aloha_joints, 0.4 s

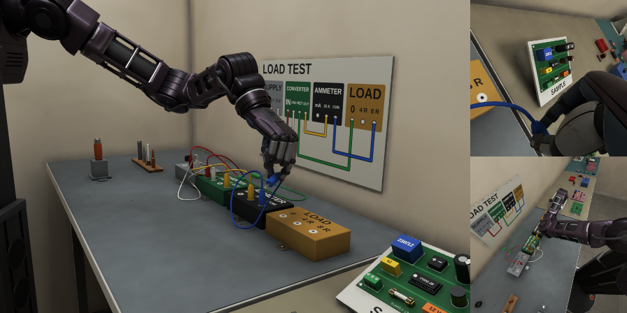R joints 30 49 129 95 -46 -68 -25, -141 -621 161, -8 7 -99, -65 -76 0, 2, tips 13 29 104, 14 49 105, 6 38 53, -9 36 47, -19 35 43. Torso joints 790. Base. Camera -805 -535 337, 98 -2 -21, -2 -100 0
[0.516, 0.862, 2.255, 1.652, -0.807, -1.184, -0.439, 0.02, 0.013, 0.029, 0.104, 0.014, 0.049, 0.105, 0.006, 0.038, 0.053, -0.009, 0.036, 0.047, -0.019, 0.035, 0.043, 0.790, 0.000, 0.000, 0.000]

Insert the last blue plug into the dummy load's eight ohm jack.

[0.485, 0.974, 2.466, 1.622, -0.525, -1.252, -0.578, 0.00, 0.014, 0.039, 0.101, 0.015, 0.039, 0.101, 0.006, 0.037, 0.053, -0.009, 0.036, 0.047, -0.018, 0.035, 0.043, 0.790, 0.000, 0.000, 0.000]
